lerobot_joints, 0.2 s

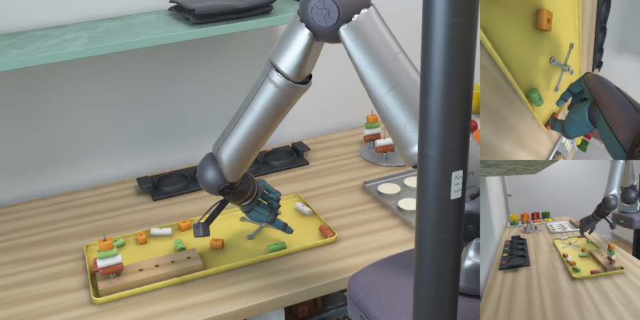R joints -44 36 3 107 -56 61 64, 419 165 875, -18 -71 -68, 97 0 -26, 11, tips 16 29 124, 15 65 126, 6 44 74, -10 41 66, -21 39 59. Torso joints 637. Base. Camera -553 526 1498, 87 -26 -41, -32 -94 -9
{"j1.pos": -43.7, "j2.pos": 35.9, "j3.pos": 2.9, "j4.pos": 107.1, "j5.pos": -55.8, "j6.pos": 61.4, "j7.pos": 64.2, "grip.pos": 11, "thumb_x.pos": 15.5, "thumb_y.pos": 28.8, "thumb_z.pos": 124.3, "index_x.pos": 14.9, "index_y.pos": 65.3, "index_z.pos": 125.7, "middle_x.pos": 6.4, "middle_y.pos": 44.0, "middle_z.pos": 73.6, "ring_x.pos": -9.7, "ring_y.pos": 40.7, "ring_z.pos": 65.5, "little_x.pos": -21.0, "little_y.pos": 39.5, "little_z.pos": 58.9, "t1.pos": 637.3, "forward.pos": 0.0, "left.pos": 0.0, "turn_left.pos": 0.0}

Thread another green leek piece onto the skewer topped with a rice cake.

{"j1.pos": -44.7, "j2.pos": 37.7, "j3.pos": 3.3, "j4.pos": 105.6, "j5.pos": -55.8, "j6.pos": 61.7, "j7.pos": 64.7, "grip.pos": 11, "thumb_x.pos": 15.4, "thumb_y.pos": 28.8, "thumb_z.pos": 124.3, "index_x.pos": 14.7, "index_y.pos": 65.0, "index_z.pos": 125.7, "middle_x.pos": 6.3, "middle_y.pos": 44.1, "middle_z.pos": 73.3, "ring_x.pos": -9.8, "ring_y.pos": 40.7, "ring_z.pos": 65.1, "little_x.pos": -20.7, "little_y.pos": 39.5, "little_z.pos": 59.0, "t1.pos": 637.3, "forward.pos": -0.1, "left.pos": 0.0, "turn_left.pos": 0.0}
